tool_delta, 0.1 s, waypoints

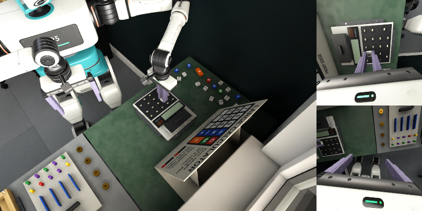R -309 650 411, 0 100 0, -91 0 -41, 128. L -5 829 550, 1 100 -1, -72 1 70, 18. Base. Camera 905, -3 85 52, 100 3 0

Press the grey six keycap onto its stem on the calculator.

R500500500 L508513505499500505482 B500500500
